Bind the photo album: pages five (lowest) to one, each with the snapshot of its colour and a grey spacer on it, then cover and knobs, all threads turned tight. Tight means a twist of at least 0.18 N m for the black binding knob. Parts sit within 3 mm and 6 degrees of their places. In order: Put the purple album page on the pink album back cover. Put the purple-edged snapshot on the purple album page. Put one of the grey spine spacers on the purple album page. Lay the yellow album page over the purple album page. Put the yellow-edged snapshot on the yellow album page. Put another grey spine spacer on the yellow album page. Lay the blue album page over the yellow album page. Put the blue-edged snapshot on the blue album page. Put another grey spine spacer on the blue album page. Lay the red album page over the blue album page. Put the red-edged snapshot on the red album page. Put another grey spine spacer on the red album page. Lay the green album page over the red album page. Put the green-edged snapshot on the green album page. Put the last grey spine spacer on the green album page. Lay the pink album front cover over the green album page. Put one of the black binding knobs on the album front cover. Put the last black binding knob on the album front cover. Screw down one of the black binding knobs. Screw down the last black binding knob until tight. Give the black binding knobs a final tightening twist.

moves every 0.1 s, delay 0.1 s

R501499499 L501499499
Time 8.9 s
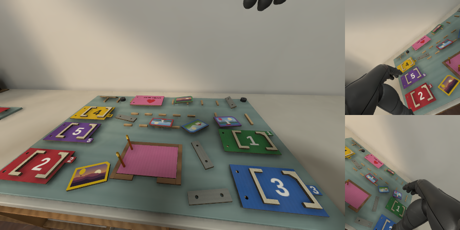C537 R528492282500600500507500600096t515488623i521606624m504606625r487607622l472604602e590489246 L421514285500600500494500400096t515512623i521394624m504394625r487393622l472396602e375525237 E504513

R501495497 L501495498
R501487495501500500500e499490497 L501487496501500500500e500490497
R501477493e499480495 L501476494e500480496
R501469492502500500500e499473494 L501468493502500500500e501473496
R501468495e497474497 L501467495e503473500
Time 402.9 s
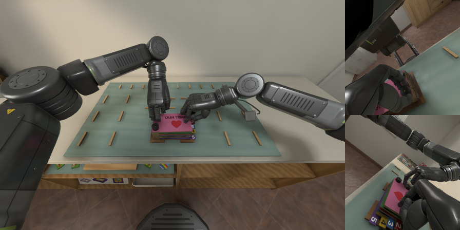C548 R519586321463593501407463500000t521544580i517550625m506543574r490540566l478539560e621554278 L489585328500600500494500600022t521472624i524434626m505436625r491458556l478458551e435541303 E500536

L499500500500499500500t500502500i500498500m500499500
L499500500500490500500t498503500i500496500m501496500r499501502l501502502
L499500500500479500500t496503500m501495500r499502506l501503503
L499500501500466499500t495502500m501496500l500502506e471499493
L499499500500457499500i500500499
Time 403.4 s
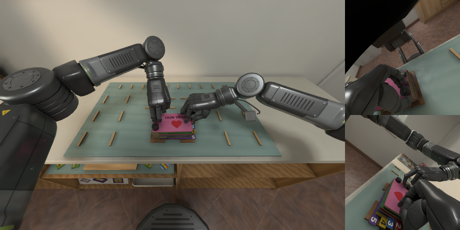C548 R519586321463593501407463500000t521544580i517550625m506543574r490540566l478539560e621554278 L489585328499600500471500596030t517476624i524430626m505431625r490460561l479461555e430541302 E500536

Ri499504501 L499498500500452499500r500500502l500500503
L499499500500452500500r500500502l501500502e457497483
L500499500500458499500r500500502
L499499500500467499500t499500500r500500502l501500502
L499499500500481499500r500500502
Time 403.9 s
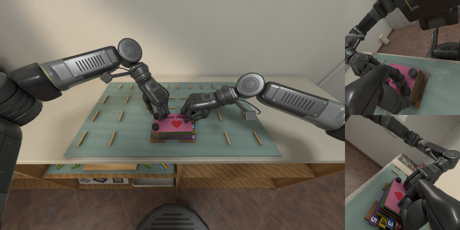C548 R519586321463593501407463500000t521544580i517551625m506543574r490540566l478539560e621554278 L489584328500600500418500557031t516476624i524430625m506430625r490460564l479461558e414540297 E500536

Ll500500501
hold
hold
L499501500t500496500i500503500m501503500
L498501500m501504500
L498501500t500496500i500504500m500504500
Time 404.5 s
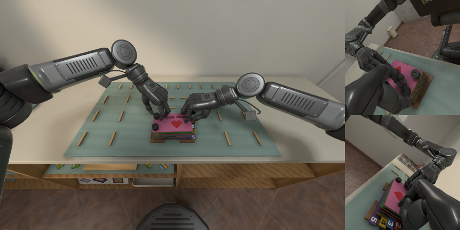C548 R519586321463593501407463500000t521544580i517551625m506543574r490540566l478539560e621554278 L489584328500600500412500547029t515475624i524431625m506431625r490460566l479461560e410540294 E500536

Lt500496500i500504500m500504500
Lm500504500
L499500500500502500500t500501500i499499500m500499500
L499500500500508500500t501490497i499503499m500504498r500499499l500500499
L499501500500516500500t502480493i498509497m499509496r500500497l501500497e513500507
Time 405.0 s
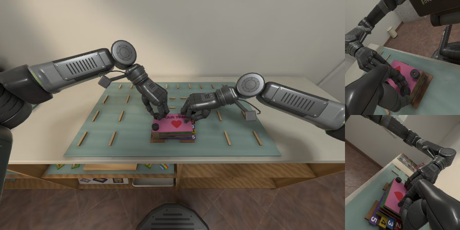C548 R519586321463593501407463500000t521544580i517551625m506543574r490540566l478539560e621554278 L489584327500600500412500548022t515472624i524435625m506434625r490460566l479461560e410540294 E500536

Ri499503500 L499500501500525500500t503473490i498513496m499513495
L499500501500532500500r500500497l501499497
L499500500500536500500t500476491i499513496r500500497l501500497e532503514
L499500500500537501500r500500497l500500498
L498500499500537501500t495476491r500500497l500500498
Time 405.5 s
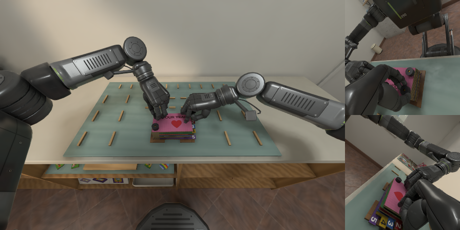C549 R519586320463593500407463500000t521544580i517551625m506543574r490540566l478539560e621554277 L489584328501600501444500583017t522468624i523435625m505438624r490460561l479461555e423541300 E500536

L498500500500537500500t492476491r500499497l500499498e533498509
L498500500500531500500
L499500500500525501500t493483494i498509497m501508497l500500499
L498500500500515501500t496495498i500503499m501503499r500500501l500501500
Lt499501500i500499500m500499500r500501501l500501501
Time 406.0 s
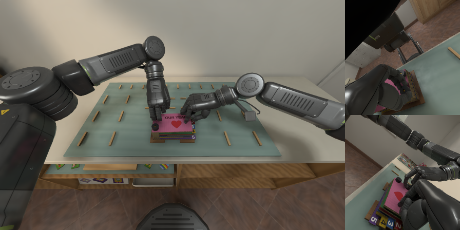C548 R519586321463593501407463500000t521544580i517551625m506543574r490540566l478539560e621554278 L489585328500600500490500600015t525466623i524436625m504437624r490459558l479460553e434541303 E500536

Lt498502500l500500501
Lt497503500i500498500m500498500
Lt498503500i500497500m500498499
Lt499505500i500496500m500497499
Li500499500m500497500
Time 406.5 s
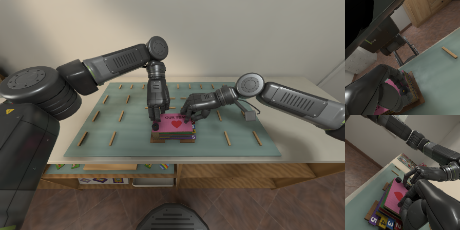C548 R519586321463593501407463500000t521544580i517550625m506543574r490540566l478539560e621554278 L489585328500600500494500600022t524470623i524433625m504433624r490460559l478460554e435541303 E500536

Lt497504501i500499501m501498501r500500502l501500502
Lt495503501r500499503l501501502
Lt494503500i500499500m501499500r500499503l501501503
Lt495502500i500499500m501499500r500499503
Lr499500503l500500502
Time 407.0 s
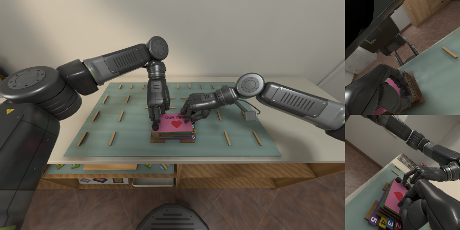C548 R519586321463593501407463500000t521544580i517551625m506543574r490540566l478539560e621554278 L489585328500600500494500600030t518476624i524431625m505430625r490460562l479461557e435541303 E500536

Ll500500502
R499516499 L499498500r500500502
R499514499 L499492500l500500501
R499511499 L499486500500498500500t499501501i500499500m500499501
R498509499 L499482499500494500500t499501500m500499500
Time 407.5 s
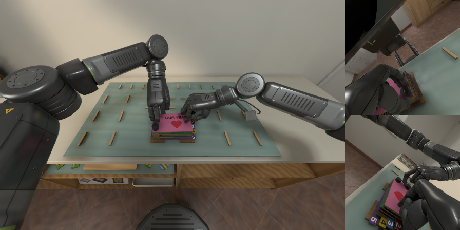C549 R519586320464593500407464500000t521544580i517551625m506543574r490540566l478539560e621554277 L489583328500600500493500600032t516477624i524430626m506430625r490460565l479461559e435540303 E500536

R498507499 L499483496500486499500i500499500
R499505499 L499487492500476499500e477491494
R499503499 L499493489500467500500
L499496488500463500500
L500497488500461499500
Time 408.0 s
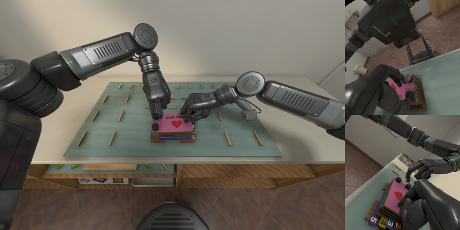C549 R519586320465594500406465500000t521544580i517550625m506543574r490540566l478539560e621553277 L489577324499600501460499592034t515478624i524429626m506429625r490460566l479461559e427536300 E500536

L500497488500461499500e460497483
Re499497501 L499499488500461500500e462494480
Ri499504501 L499501488499462500500e464493479
L499502488500461499500e465493477
L500503488500462499500e468491476
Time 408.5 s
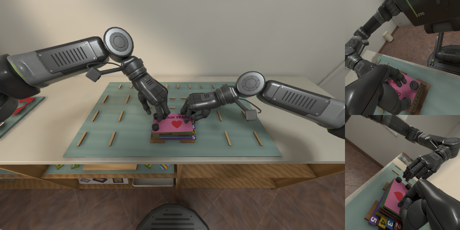C549 R519585320465594500406465500000t521544580i517550625m506543574r490540566l478539560e621552277 L489577318499600500410499544034t515478624i524429626m506429625r490460566l479461559e405533290 E500536

L500502488500463499500
Ri499503500 L500503489500467499500
L500504491500472499500
L500505494500481500500
Ri499502500 L500507496500488500500
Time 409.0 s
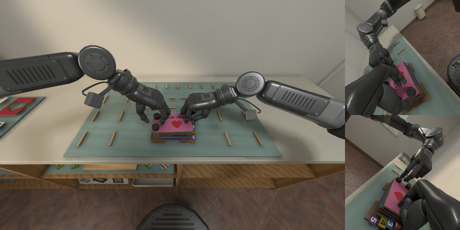C549 R519586320465594500406465500000t521544580i517550625m506543574r490540566l478539560e621552277 L489579314500600500400500495034t515478624i524429626m506429625r490460566l479461559e396529281 E500536

L500510499e499497499
L499512499
L500512500
Ri499503500 L500509499
L500505499
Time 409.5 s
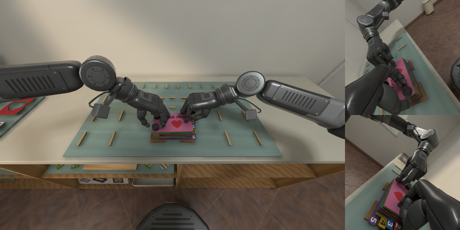C549 R519586320465594500406465500000t521544580i517550625m506543574r490540566l478539560e621552277 L489584314500600501400500490034t515478624i524429626m506429625r490460566l479461559e395529280 E500536

Ri499504500
hold
L500500500
Lt500499500i500503500m500501500
R500505499 L500500499t500495500i500506500m500504500
R500508499 L500500498499500500500i500506500
R500510499i499504501 Lt500496500i500506499m500504500
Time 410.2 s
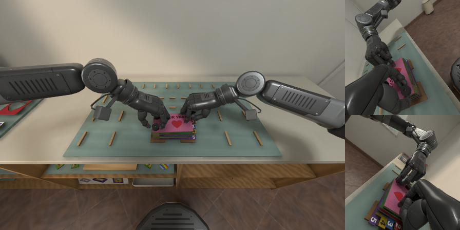C549 R519586320465594500406465500000t521544580i517550625m506543574r490540566l478539560e621552277 L489584314500600501400500490028t515475624i524433626m506431625r490460566l479461559e395530281 E500536

R500512499 Lt500496500i500501499m500504500
R500514499 Lm500504500
R499516499i499504500 L500500500500501500500t500501500m500504500
R499517499 L500500500500507500500t500498500m501500500
L499499500500515500500t501489497i499504499m500504498r500500499l500499499
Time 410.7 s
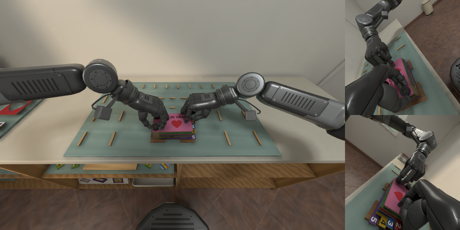C548 R519586321464593501407464500000t521544580i517551625m506543574r490540566l478539560e621553278 L489585314500600500400500493023t515473624i524435625m506436625r490460566l479461559e395531282 E500536

L499499500500525500500t501483495i499507498m500506497r500500497l501500497
L499499501500533500500t501488497i499505499m500505498l501499497e514514516
L500499500500538500500t500488497i499506499m500507498r500500497
L500499500500540500500t498486496i499508498m500507497r500500497l501499498
L499500499500540500500t496484495i499509498m500508497l500500498e526510520
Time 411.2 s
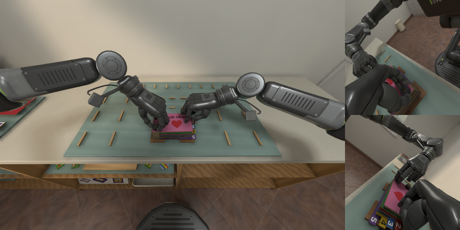C549 R519586320463593500407463500000t521544580i517551625m506543574r490540566l478539560e621553277 L489585314500600500410500544019t519470624i524435625m506437625r490459562l479460556e402537289 E500536

L499500500500540500500t496481494i499510497r500500497l500500498
L499499500500540500500l500500498e532502519
L498499500500540500500r500499497l500499498
L498499500500540501500t494482494l500499498
L499499501500540500500e534500514
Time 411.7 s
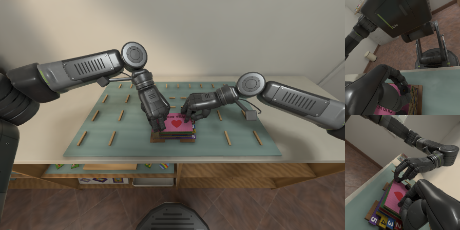C549 R519586320463593500407463500000t521544580i517551625m506543574r490540566l478539560e621553277 L489584314501600500450500586017t520469624i524437625m505436625r490459558l479460552e414539296 E500536

L500500501500535501500t491483494i499508498m500509496r499499499l500499499
L499500501500528500500t491486495i499507498m500508497
L498500500500517500500t496494498i499503499m501503499r500500499
L499499501500508500500t501500500i500499500m501500500r501501501l500501501
Lt500502500i500498500m500499500
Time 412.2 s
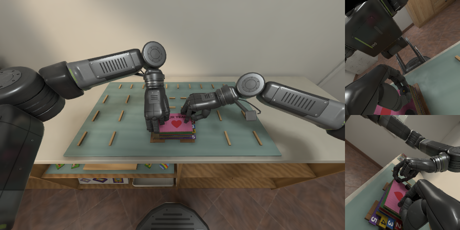C549 R519586320463593501407463500000t521544580i517551625m506543574r490540566l478539560e621553277 L489584314500600499494501600018t523469624i524436625m505436625r490459557l478459551e426540301 E500536

Lt499502500i500498500m500498500
L499500500t499503500i500498500m500498500
Lt499501500i500499500m500499500
L499500500500492500500t500503500i500497500m500497500
L499500501500482500500t497504500r499500503l500500502e486498495
